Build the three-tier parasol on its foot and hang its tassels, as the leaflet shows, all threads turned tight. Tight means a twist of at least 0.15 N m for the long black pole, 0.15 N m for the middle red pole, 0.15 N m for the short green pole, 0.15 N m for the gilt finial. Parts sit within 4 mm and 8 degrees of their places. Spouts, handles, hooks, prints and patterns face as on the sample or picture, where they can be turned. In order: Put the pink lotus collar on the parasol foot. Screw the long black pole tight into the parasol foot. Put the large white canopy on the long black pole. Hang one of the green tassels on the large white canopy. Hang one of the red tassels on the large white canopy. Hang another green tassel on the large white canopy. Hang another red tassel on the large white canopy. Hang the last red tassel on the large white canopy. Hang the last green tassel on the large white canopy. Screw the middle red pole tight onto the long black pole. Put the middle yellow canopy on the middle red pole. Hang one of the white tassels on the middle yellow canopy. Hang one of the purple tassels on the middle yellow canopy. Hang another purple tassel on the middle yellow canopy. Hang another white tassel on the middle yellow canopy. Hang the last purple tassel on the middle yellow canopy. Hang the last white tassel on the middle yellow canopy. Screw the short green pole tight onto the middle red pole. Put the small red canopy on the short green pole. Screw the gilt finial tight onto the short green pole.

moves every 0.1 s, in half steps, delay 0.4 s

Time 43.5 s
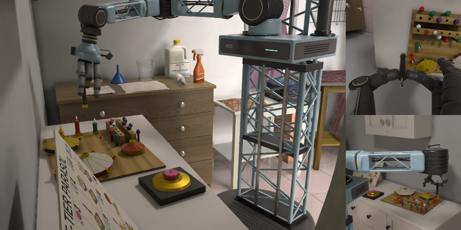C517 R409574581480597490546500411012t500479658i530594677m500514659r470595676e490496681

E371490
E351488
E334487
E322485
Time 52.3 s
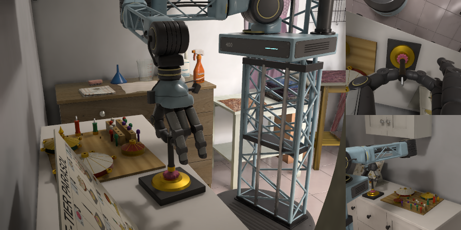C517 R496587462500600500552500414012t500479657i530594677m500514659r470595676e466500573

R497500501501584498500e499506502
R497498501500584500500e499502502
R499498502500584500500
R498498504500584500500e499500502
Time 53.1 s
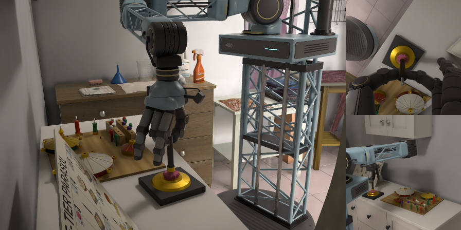C517 R495587462500600500438500421012t500479658i530594677m500514659r470595676e466500573

R499500502500584500500e499504506
R501500503500586500500
R501498503500586500500e498500504
R501500503500584500500
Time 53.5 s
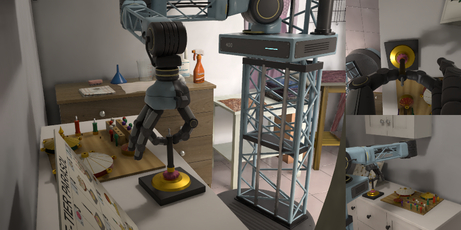C517 R494587463500600500403500477012t500479658i530594677m500514659r470595676e466501573

R501500503500584500500
R501496503500584500500
R503496504500580500500
R501494503500552500500
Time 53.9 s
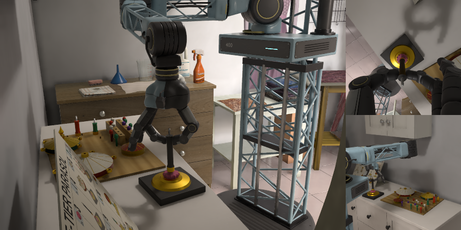C517 R494587463500600500404500530012t500479658i530594677m500514659r470595676e465501574

R500494500
R500496500
R500498500500500500500
Re497536505
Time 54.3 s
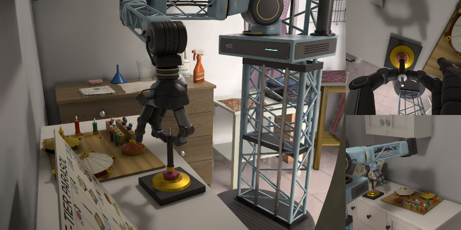C517 R495587464500600500435500576012t500479658i530594677m500514659r470595676e466498574

hold
hold
hold
hold
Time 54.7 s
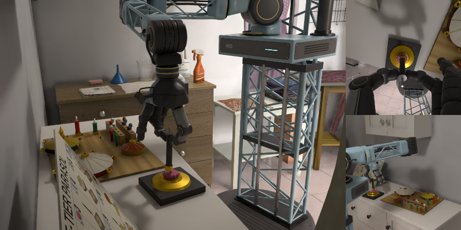C517 R495586464500600500438500579012t500479658i530594677m500514659r470595676e466497574

R500498500
R500496500
R500494500
R500494500
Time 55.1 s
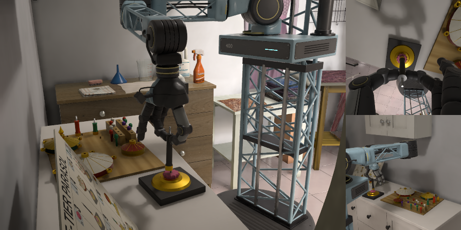C517 R495586464500600500438500579012t500479658i530594677m500514659r470595676e465501575

R500494500
R500494500
R500494500
hold
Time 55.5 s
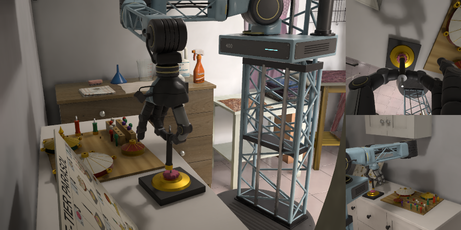C517 R495585464500600500438500579012t500479658i530594677m500514659r470595676e465501575

hold
hold
R499488497500490500500
R497476496500478500500e500492500
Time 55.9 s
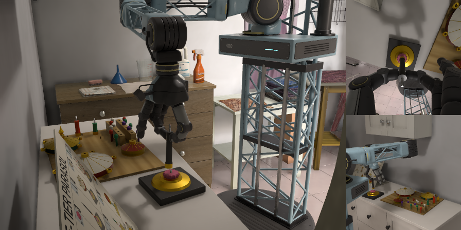C517 R495584464500600500438500579012t500479658i530594677m500514659r470595676e465500574

R498478495500462500500e500492500
R499490497500452500500e500496500
R499496497500440500500e500496500
R499496497500432500500e500498500
R499496497500426500500e500498500
